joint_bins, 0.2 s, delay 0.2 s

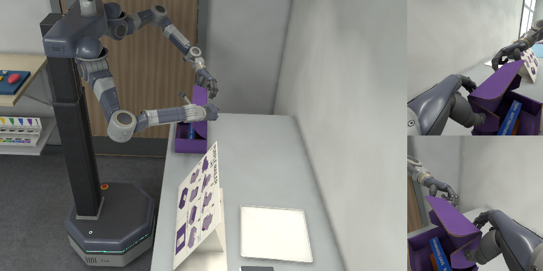R joints 55 69 -99 84 119 -32 -23, 537 -93 1007, -8 57 -82, 83 50 26, 55, tips 15 11 124, 23 81 125, 6 81 125, -10 40 67, -21 39 60. L joints 49 86 -118 83 -11 22 124, 537 92 1006, -9 -57 -82, -82 50 -26, 54, tips 15 -13 125, 24 -81 125, 7 -82 126, -10 -40 66, -21 -39 59. Torso joints 675. Base. Camera 498 -1583 2001, 2 80 -60, 100 1 4

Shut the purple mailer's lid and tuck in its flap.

148 110 122 144 117 140 101 142 128 128 128 128 128 128 128 128 128 128 128 128 128 128 128 149 106 132 145 112 116 99 140 128 128 128 128 128 128 128 128 128 128 128 128 128 128 128 128 128 128 128
